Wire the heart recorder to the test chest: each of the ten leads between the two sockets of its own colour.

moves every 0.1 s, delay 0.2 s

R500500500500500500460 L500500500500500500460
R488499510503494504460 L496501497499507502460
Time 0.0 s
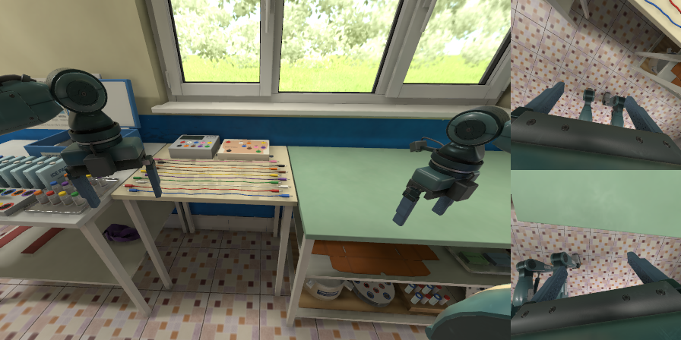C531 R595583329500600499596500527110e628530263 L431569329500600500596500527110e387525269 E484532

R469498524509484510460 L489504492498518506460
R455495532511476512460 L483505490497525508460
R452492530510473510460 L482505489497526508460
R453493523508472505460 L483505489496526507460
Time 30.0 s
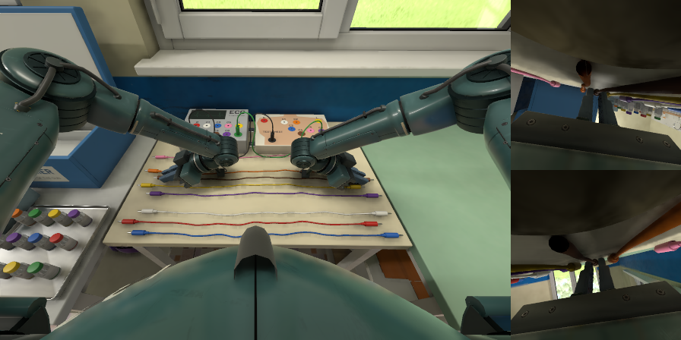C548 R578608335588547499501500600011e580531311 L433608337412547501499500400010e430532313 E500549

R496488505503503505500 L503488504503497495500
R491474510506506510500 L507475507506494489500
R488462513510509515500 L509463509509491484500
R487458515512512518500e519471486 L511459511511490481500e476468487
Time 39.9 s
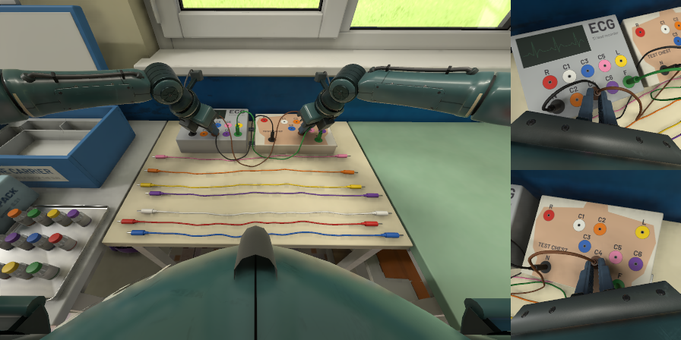C548 R539597377480588542591501541011e601533301 L468593370526586543586500449011e396531299 E500549

R501500499
L500500501
hold
hold
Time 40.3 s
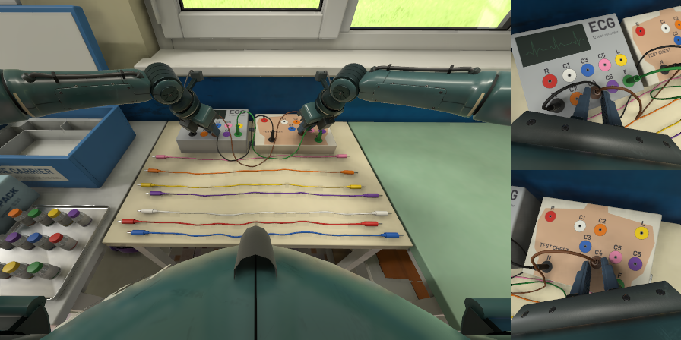C548 R539596377480588543591500541021e601532300 L468593370526587543586500449021e396531299 E500549

L500500500
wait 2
R503486493 L496485493
R506470485499499499500 L491470485500501501500e488483488
R510457480497493496500 L486456478497506506500
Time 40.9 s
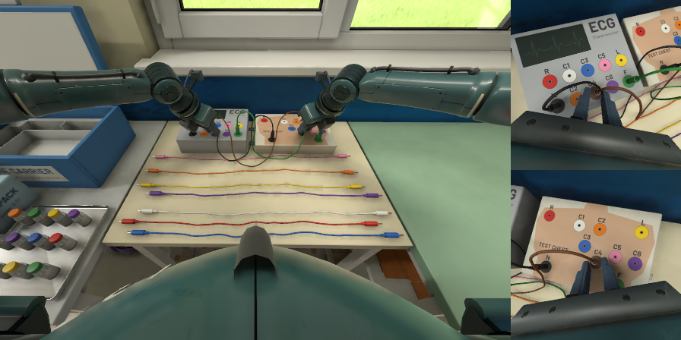C548 R539595375480588543591500541021e602532299 L467591369526587542586499449021e396530298 E500549

R512455478494485492500 L482454476493513512500
R515456478492480488500e503475491 L475457478490518516500
R519458478492478486500 L465463481489519518500
R529468479491476486500 L454477487489520519500
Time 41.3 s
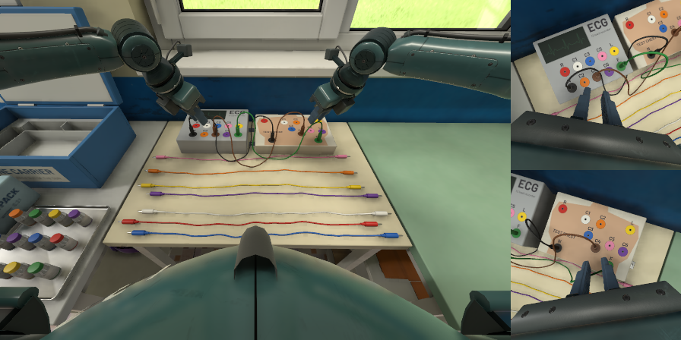C548 R544576367483593533582495557021e606523295 L459572360518593532576507435021e392521293 E500549

R539480481491476486500 L447490493489520519500e497492494
R545499486491477486500 L445503498489520519500e498495496
R543515490491477486500 L446511501489520519500e500500500
R535531494491477486500 L454526502489520519500e503505505
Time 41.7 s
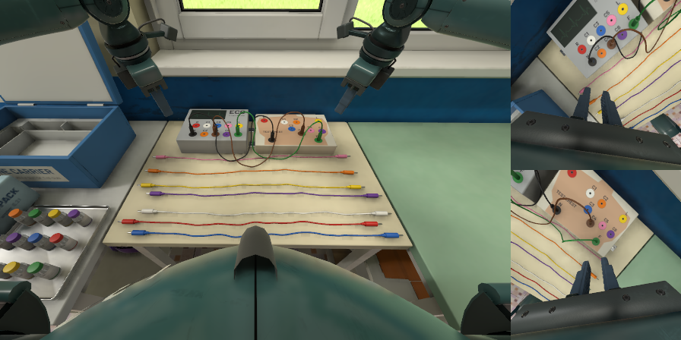C548 R559567359494598517556489582021e609519291 L438567356499599514551513415021e391517291 E500549

R524541497491476486500 L464539502489520520500e507509510
R512547500491476486500 L479548502490520520500e513513516
R504549502492477486500 L492552503490519518500e519515520
R501548502493481488500 L499552502491517516500e522516521
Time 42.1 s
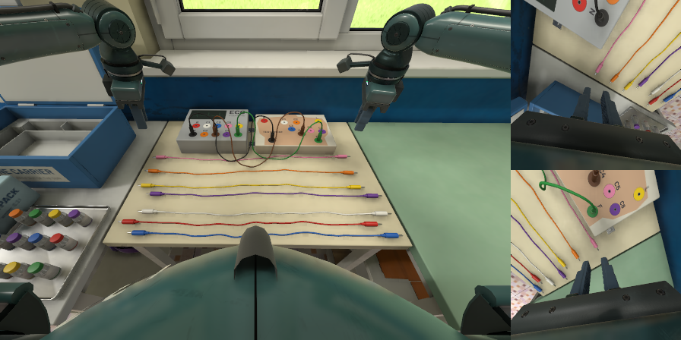C548 R570583357510599504522494597021e608523293 L423581357473596503520508402021e394520295 E500549

R500544501495486491500 L500548502493513513500
R500530501497492495500 L500533501497507507500
R499517500 L500519500
R500508500 L500509500
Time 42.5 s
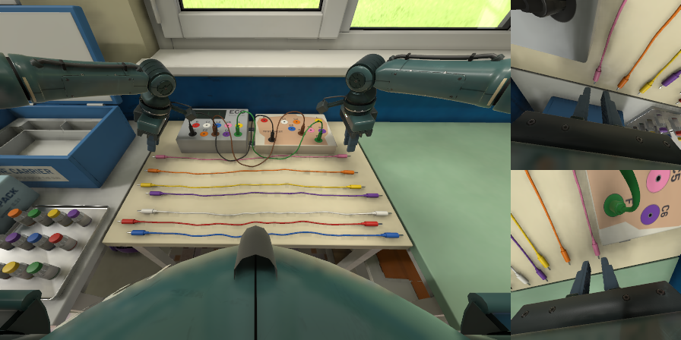C548 R571601358522597500500500600021e602529299 L423600357457590499500500400021e401527302 E500549

R500504500 L500504500500500500500
hold
hold
hold
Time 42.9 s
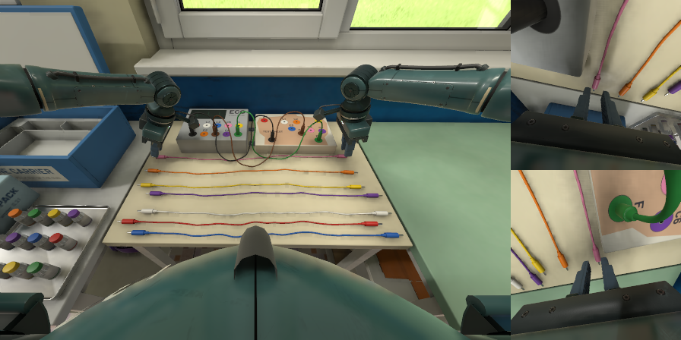C548 R571603358523597500499500600021e602531300 L422603357456590500500500400021e402528302 E500549

R500505501 L500505502
R500510502 L501509503
R500514502 L501508502
R500514500500500500494 L501503501
R500509494e502501499 L500506500
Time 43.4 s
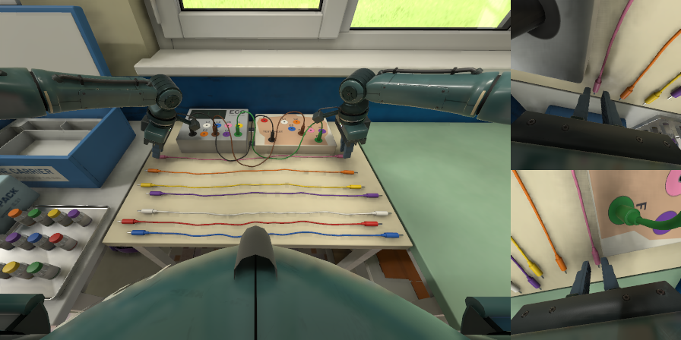C548 R571607358522597500499500600021e601532300 L423606358456590500500500400021e402530303 E500549

R500503488500500499500e505496496 L500511499500500501494
R500499485501500492500 L500508493500499506500
R499499484500500484500 L500503486500499511500
R498497485500500481500 L501499482500500509500
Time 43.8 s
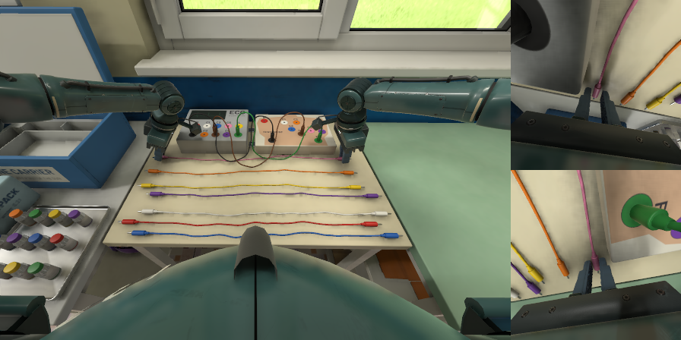C548 R571609354527596500499500600015e602532300 L423609357453588500500500400015e404531304 E500549

R498498485500500480500 L501500481500500505500
R498499485500500480500 L501499482500500508500
R497499486500500480500 L502499483500500515500e517497509
R498499491500500480500 L502499490499500519500
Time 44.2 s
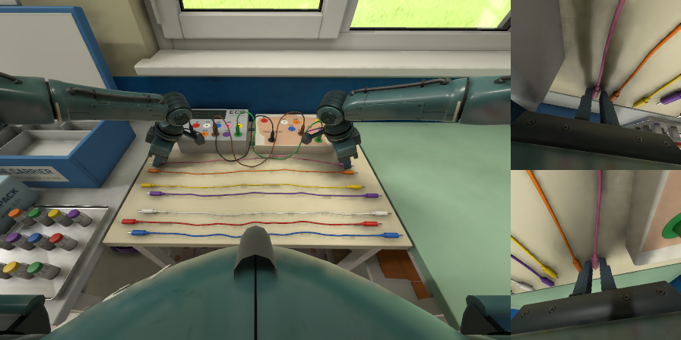C548 R570608348554584501499500600015e594530305 L423609349443582500500500400015e404530304 E500549

R499499496500500480500e468501514 L501498496499500520500
R499499500500500480500 L501499500500500520500
R498499500500500481500 L502500500500500520500
R498501500500501482500 L502500500500500516500
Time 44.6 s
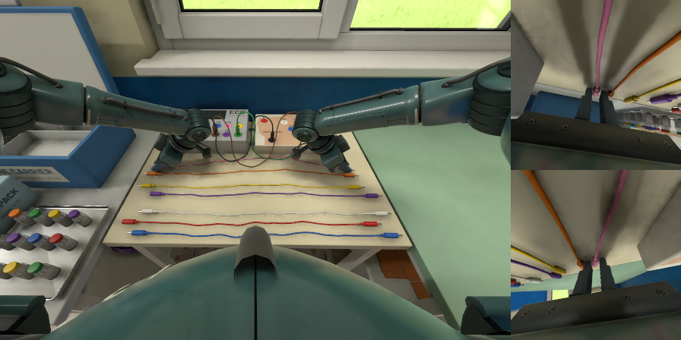C548 R569608345576565501499500600015e581531310 L424608347422562500500500400015e416532310 E500549

R499502500500501484500 L501501500500499512500
R499501500500500491500
L500501500500500502500
R500501500500500500500
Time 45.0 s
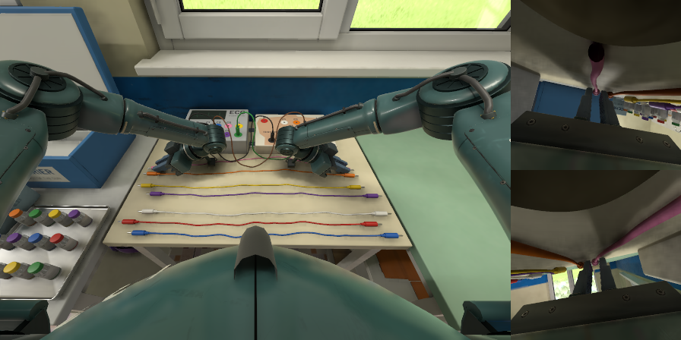C548 R569608345588547501499500600015e571536313 L424608347412547499501500400015e424536313 E500549

R500501500500500500493 L500501500500500500485
R500501500500500500493
R500501500500500501488
hold
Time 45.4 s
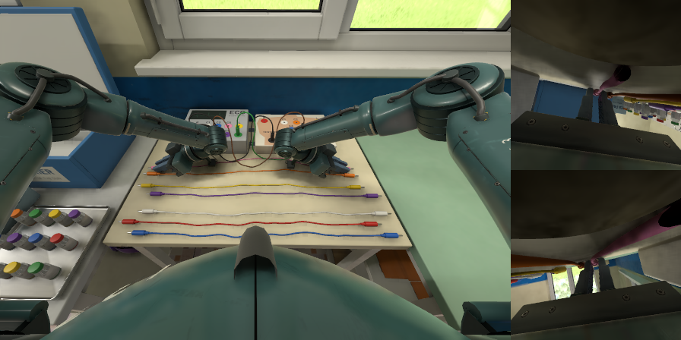C548 R569608345589546501499500600011e571537314 L424608347412547499501500400011e424536313 E500549

hold
hold
R499488503502503506500 L503487503502498495500
R498474505506506511500 L506472506505495490500
R498461507510509516500 L509456507509491485500e481469491
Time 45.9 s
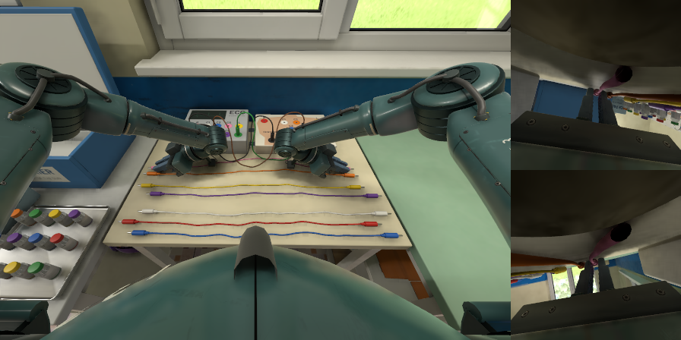C548 R569608345588547500500500600011e572535313 L425608347412547499501500400011e423535312 E500549

R497458507511511519500 L511451508511489483500e480467488
R496455508511512521500 L514447510513488480500e481466486
R496456509512512521500 L517449512513487479500e488467487
R493461514512512520500 L525459517513487480500e500472491
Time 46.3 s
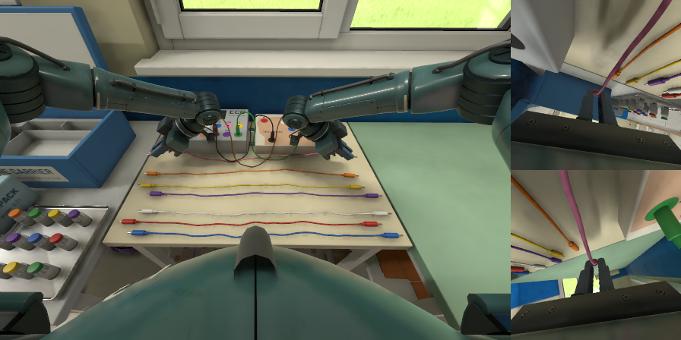C548 R567591348574568497516487598011e584523308 L429589350425566496516512402011e415521307 E500549

R488466520512512521500 L533468523513487480500
R483475526512512521500 L539478526513487479500
R481483530512512521500e500496499 L540485526513488479500
R480490531512512520500 L540488526513488479500
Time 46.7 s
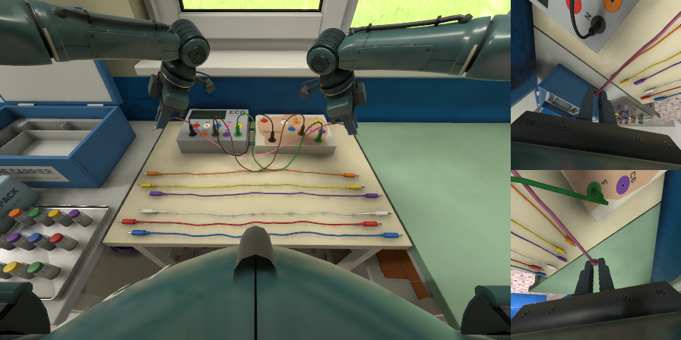C548 R563575355549587500538479590011e590517304 L440573358449586499540522411011e417513306 E500549

R480492531512511520500 L540489526513487479500
R480493531512511521500 L540489526514487480500
R480495531513512521500 L540489525514488480500
R481504528513512521500 L540493524513488479500
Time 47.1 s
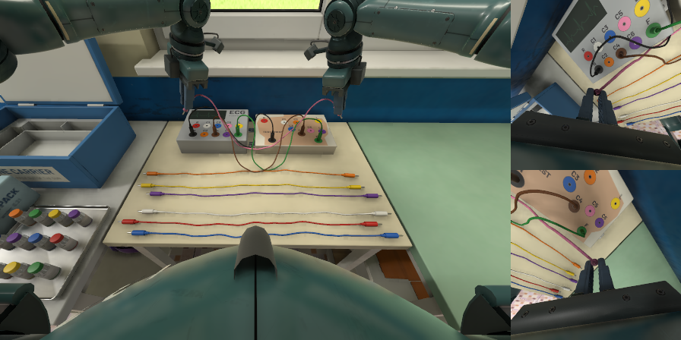C548 R555571369522597510560479578011e590518304 L458568370477597509563522425011e421515308 E500549

R484514525513512521500 L537501523513487479500
R491527517512512521500e523520492 L528519518514487479500
R497536508512511520500 L517536511513488480500
R500538502511510518500 L506544505511490482500
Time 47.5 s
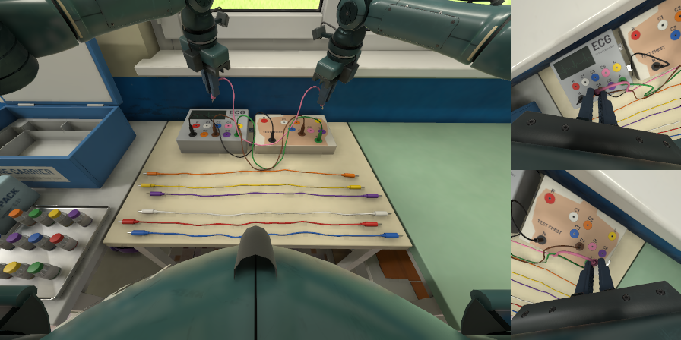C548 R547574380495596526578487561011e595525303 L474567380503596527581513443011e421519309 E500549

R501535500508508514500 L502542501509492486500e474522494
R501526500504504508500 L500530499505495492500
R500515500502501503500 L500516499
R500506500 L500506500
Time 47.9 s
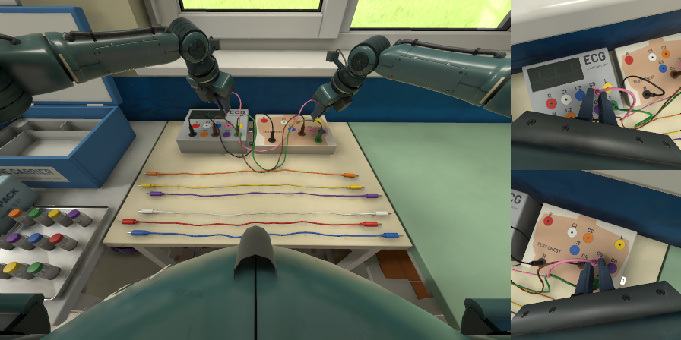C548 R547589381477588541587499549011e605535298 L477583381520588543590501456011e410528307 E500549

R500503500 L499503500500500500500
R500502500
hold
L500500500
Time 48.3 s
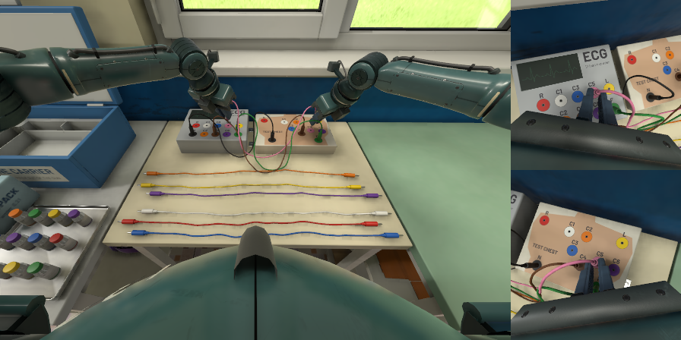C548 R547592381476588542587500549011e605536298 L477586381521588543590500457011e410529307 E500549

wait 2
R501502500 L500503499
R501504499 L500505499
R501506499 L500506500
R500506500 L500506500
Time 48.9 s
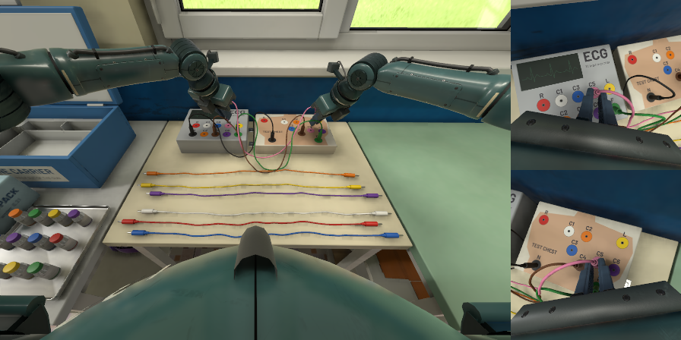C548 R547592381476588542587500549011e605536298 L477587381521588543590500457011e410530307 E500549

R500507500 L500507500
R500508500 L500508500
R500506500 L500506500
L500505500
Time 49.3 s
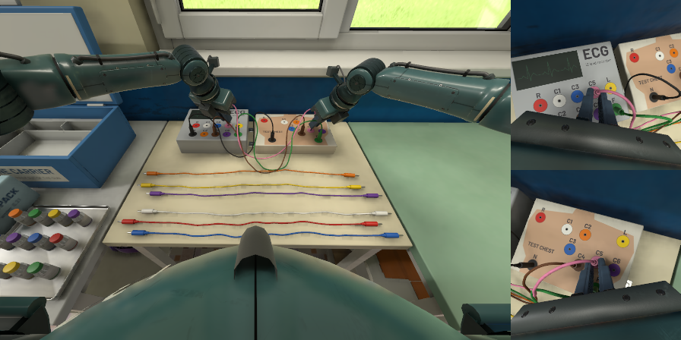C548 R547595381476588542587500549011e605537298 L477589381521588543590500457011e410531307 E500549

hold
hold
R500509500498500499500 L500507500498500500500
R500514500 L500512500
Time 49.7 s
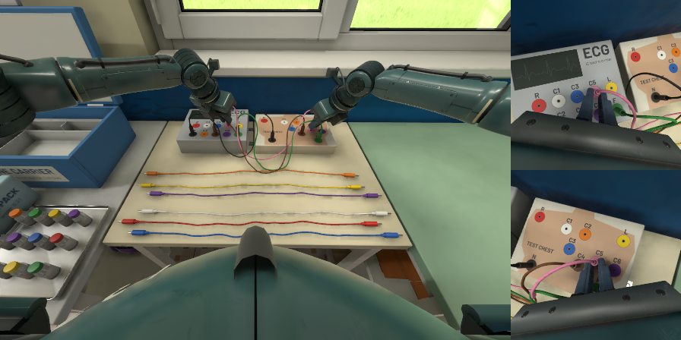C548 R547595381476587542587500549011e605538298 L477590381521588544590500457011e410531307 E500549

R501519499498500499500e496503503 L500518500498500500500
R501523499 L499522499
R501522499 L499519499
R501518499 L499518499
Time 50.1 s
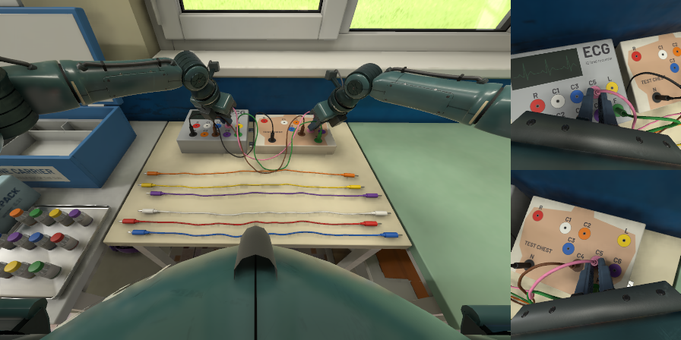C548 R547598382476587542587500549011e604538299 L477592382522587544590499457011e410533308 E500549

R501513499 L500512499
R501507499 L500507500
R500503499 L500503500
R500501499 L500501500
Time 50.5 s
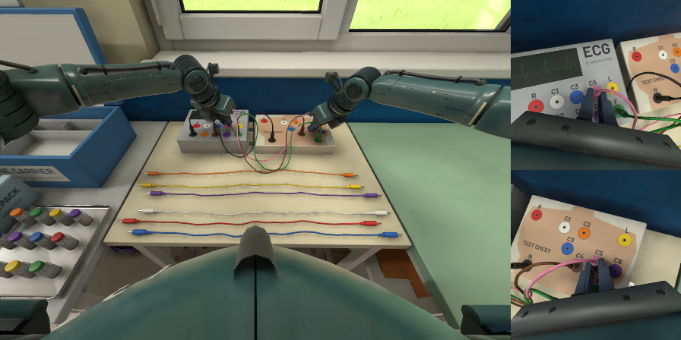C548 R547598382476587543587500549011e604538299 L477592382522587544590499457011e410533308 E500549

R500500499 L500500500
hold
hold
R500500499499500499510 L500500500500500500510
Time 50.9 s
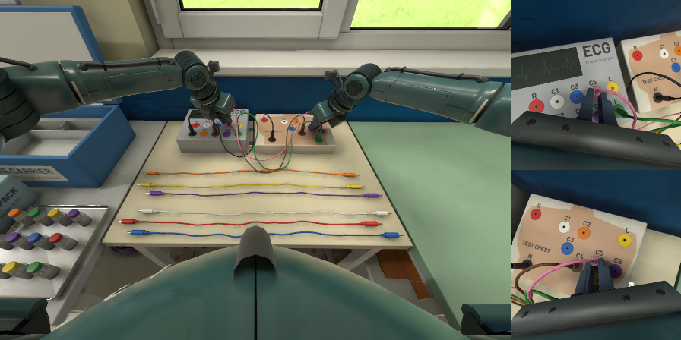C548 R547597381477588541587500549011e604537299 L477592381521588542590499457011e410532307 E500549

hold
hold
R500500500
hold
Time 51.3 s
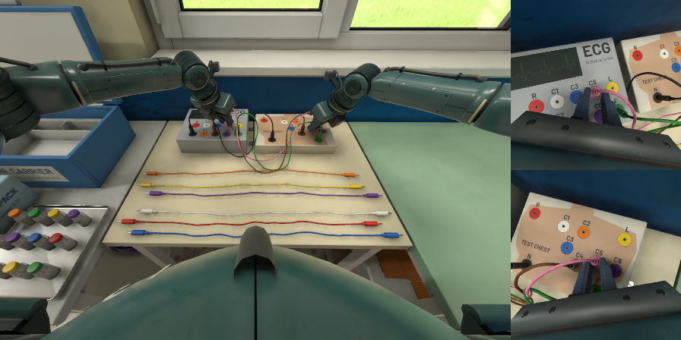C548 R547598381478589541587499549021e604537299 L477592381521588542590499457021e410533308 E500549

hold
R503486494 L497486493e494489496
R507470487499500499500 L493470485499501502500e489480492
R511458482496496493500 L489458480496505507500e494474493
R512457480492492487500 L488458478491509514500e504472496
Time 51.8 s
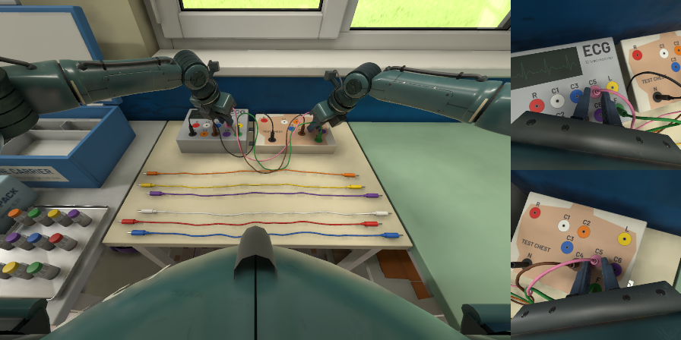C548 R548594379478589540587499549021e606535297 L476588379521588542590499457021e408528306 E500549

R512458479489489482500 L485461475488512518500e510471498
R513460476487488479500 L481467471487513521500
R516467471486488478500 L475479467487514522500
R518476466486488478500 L472491464486514522500
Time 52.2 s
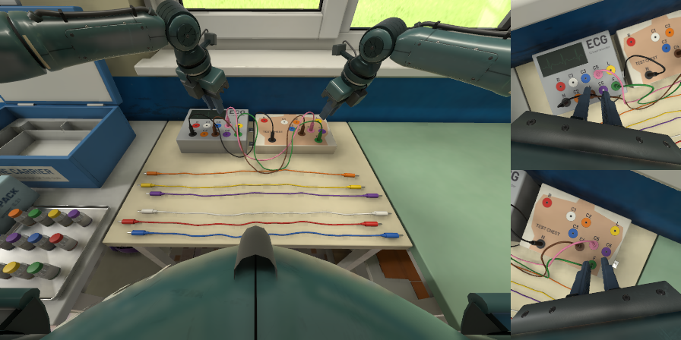C548 R553576371492596528579489560021e604523297 L470571370507596528582511444021e410517304 E500549

R520490461487487478500 L470502464486513522500
R520501459487487477500e499487496 L469508464486514523500
R520511460486487477500e498491498 L470513465486514523500
R518517462486488477500e497495500 L471516467486514522500
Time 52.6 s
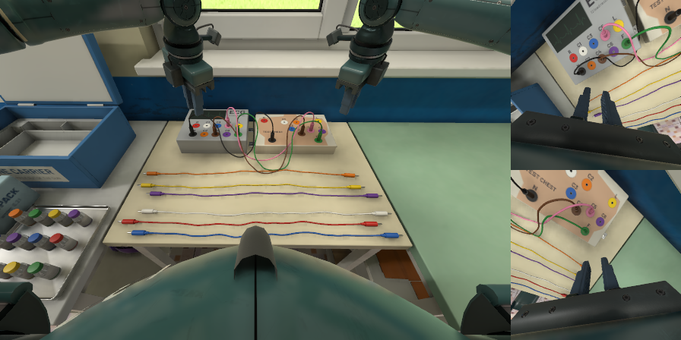C548 R561568356520597510561479576021e602516296 L458568355479597511564522426021e410513302 E500549

R517522464486488478500e493493502 L473521469486513522500e506494500
R516525467487488478500e490494505 L476525470486513522500e512491502
R515529470487487478500e488502510 L479528473487513522500e514499506
R513533472487488479500e486510514 L480532475487513521500e515510510
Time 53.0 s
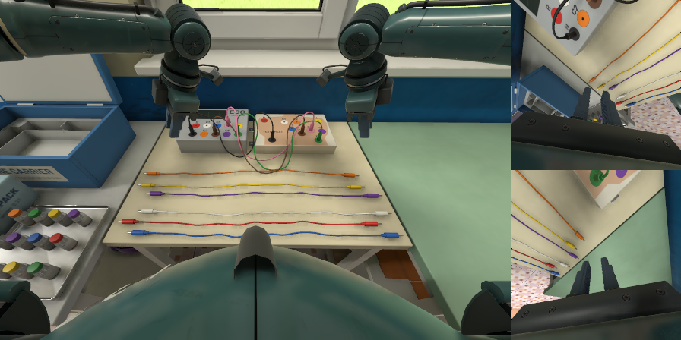C548 R569575340550587499539479590021e600513296 L446576341450587500539522411021e412510302 E500549

R512535474487488479500e481515517 L482535477486513521500
R511535476487488479500 L483535478487513521500
R510534478487489480500 L485534479488513521500
R509531480489490482500 L486531480489512519500
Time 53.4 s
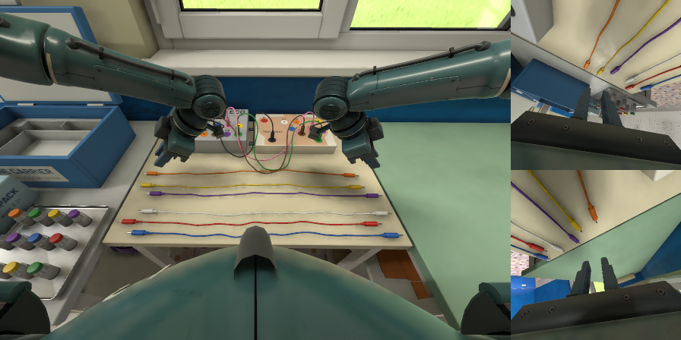C548 R575589328575566496515488598021e593519303 L438589330425566497515512402021e420517308 E500549

R507522485493493488500 L490522486492508512500
R504513491497497495500 L494513492496503505500
R502507496 L497506495
L499503498
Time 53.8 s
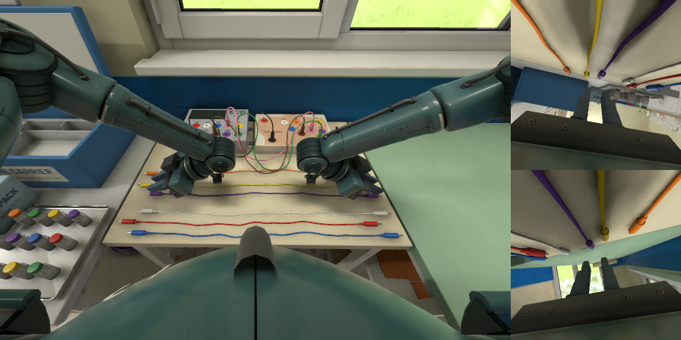C548 R578600321588547499501500600021e586527308 L433601323412547501498500400021e426525311 E500549

R500501499
hold
R500500500
hold
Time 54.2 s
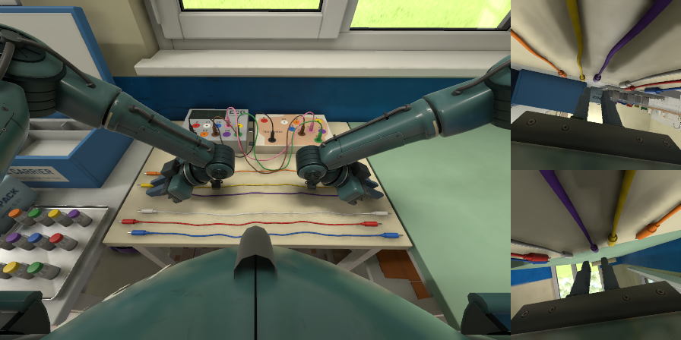C548 R578602320588547499501500600021e586528308 L432602322412547501498500400021e425525312 E500549

R500501501 L500501500
R500506502 L500506502
R500512502 L500512504
R500515502 L500516503
R500515501 L500515501
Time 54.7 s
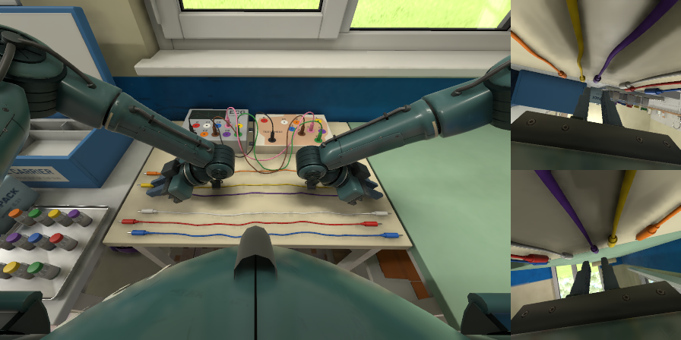C548 R578603320588547499502500600021e586529309 L432604323412547501499500400021e426527312 E500549

R500509500 L500509500
hold
L501501500500500500500
R500502500500499500480 L500501500500500500479
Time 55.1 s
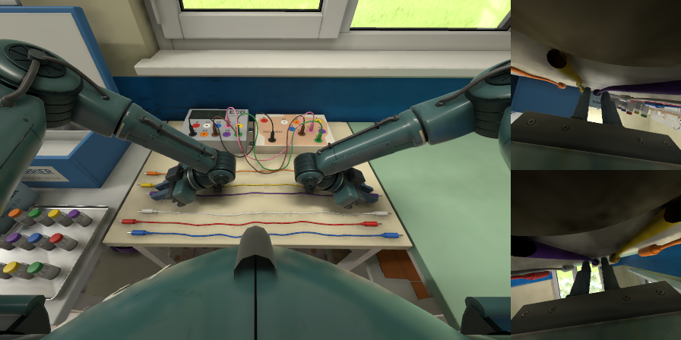C548 R578608321588547499502500600021e585532309 L432608323412547501499500400021e427530313 E500549

hold
hold
R500502502500500501500
hold
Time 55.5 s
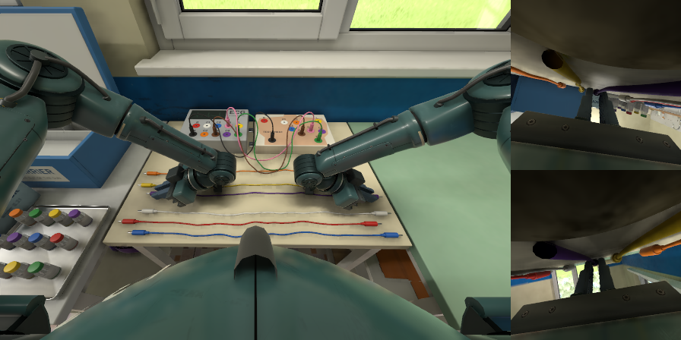C548 R578608320589546499501500600011e585532310 L432608323412547501499500400011e427530313 E500549

hold
R497489509504503506500 L506488507503497494500
R494475517507506512500 L512474513506494488500e488474493
R491461522510510517500 L517461518510491483500
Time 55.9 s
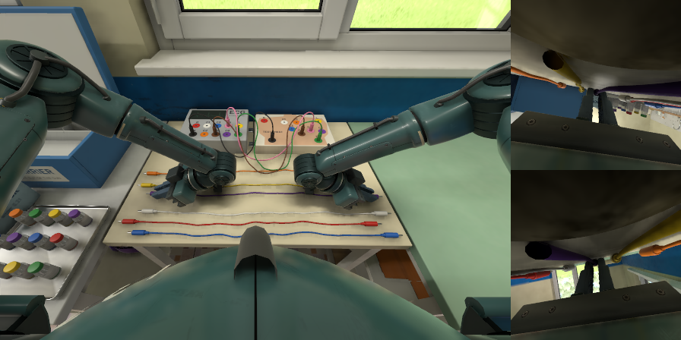C548 R578607321588547498502500600011e586531309 L433608323412547501499500400011e426529312 E500549

R490456526512511521500e523468481 L521455521512488480500
R488458532513512522500 L524456525512487478500
R486462536514513522500 L527460528513487477500
R485471539513513522500 L529468530513488477500
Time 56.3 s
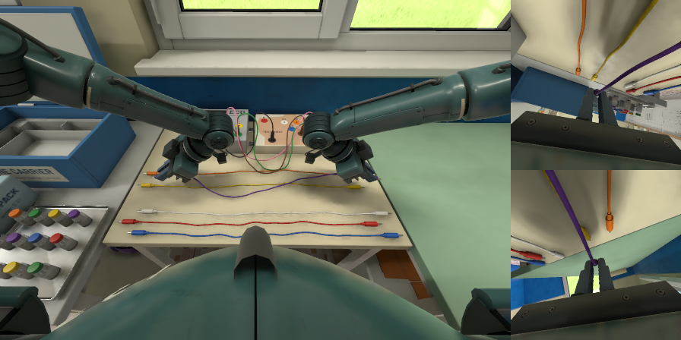C548 R574591331572569496518487597011e595518301 L440591332428569497516513402011e418516307 E500549

R485476542514513523500 L531473533513487477500
R484480544514513523500 L532477534513487477500e499494497
R484482544514512522500e501499499 L532478534513487477500e500495498
R484483542514512522500 L532479533513488477500
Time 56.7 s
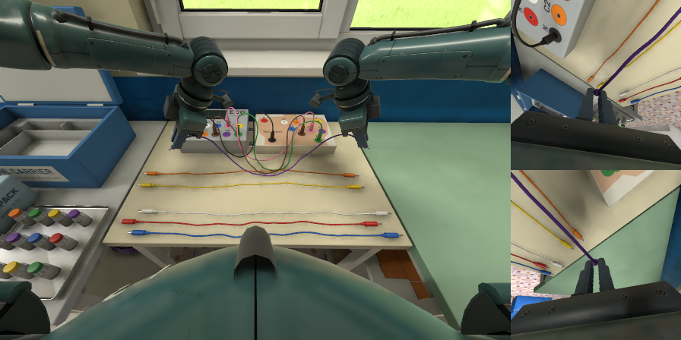C548 R568579348545589500543479588011e598517299 L453578345455589501541521411011e416512305 E500549

R484484542514513522500 L531480532513488477500
R485486542514513523500 L532481532513487477500
R485491540514512522500 L530486531513487477500
R488508534514512523500e509514499 L526503527514487477500
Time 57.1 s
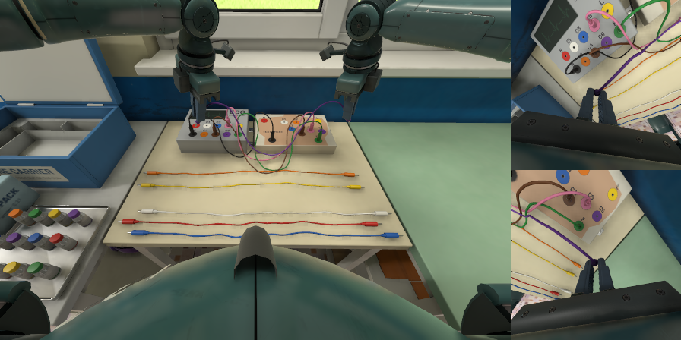C548 R561572367515598513565481573011e598518299 L467569359486598513563519425011e416512305 E500549

R492527526513513522500 L519523521514487477500
R498541514513512521500 L509540512512488479500e473524495
R501545504512510519500 L501545504511490481500
R501536499507506512500 L499536499507494488500
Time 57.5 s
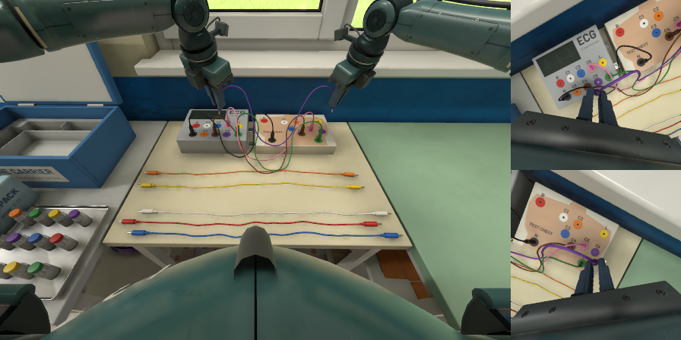C548 R556577380487594532582492556011e605527297 L477572370514594532581508442011e409519304 E500549

R499523499503503505500 L499523498
R499511500 L499512500
R500506499 L499506500
R500502500 L500503500
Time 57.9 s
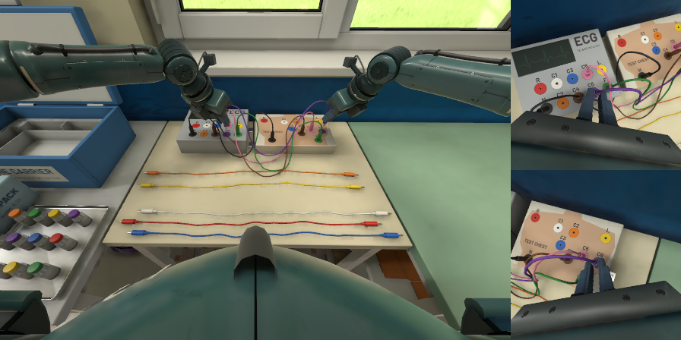C548 R557590380477588542587500549011e610534294 L477585370525588541586500449011e403526303 E500549

R500501500
hold
hold
R500502499 L500503499
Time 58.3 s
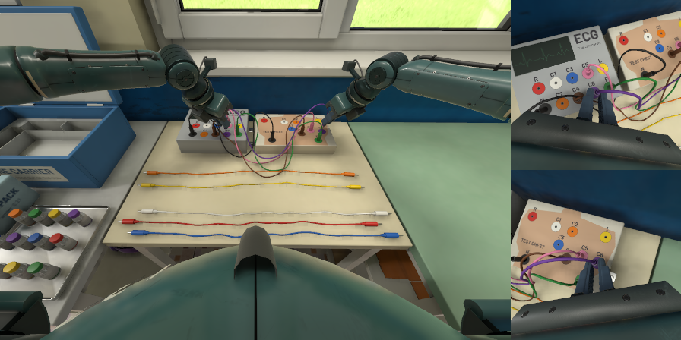C548 R557591380477588542587500549011e609534294 L477586370524588541586500449011e403526303 E500549

R500505499 L500505499
R500507499 L500506499
R500506499 L500506500
R500507500 L500508500
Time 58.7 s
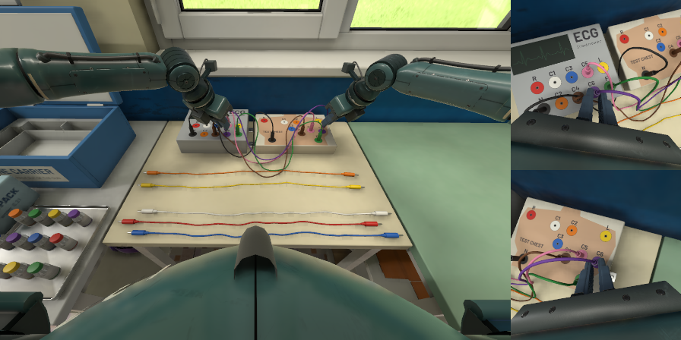C548 R557592380477588542587500549011e610534294 L477588370524588541586500449011e403526303 E500549

R500509500 L500509500
hold
R500505500 L500505500
hold
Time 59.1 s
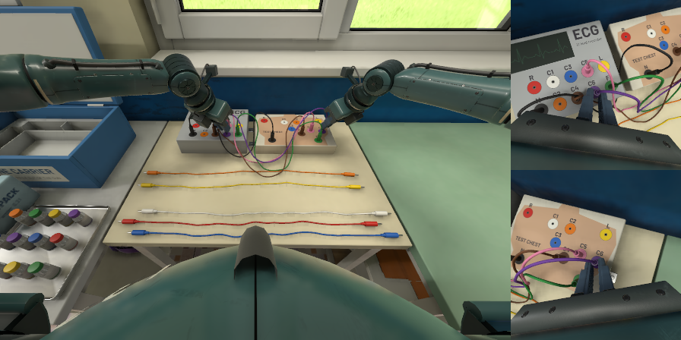C548 R557594380477587543587500548011e610536294 L477590370524588542586501449011e403528304 E500549

hold
R500510500498499499500 L500508500
R500515500497499499500 L499513500498500499500
R500519500e496504504 L499518499
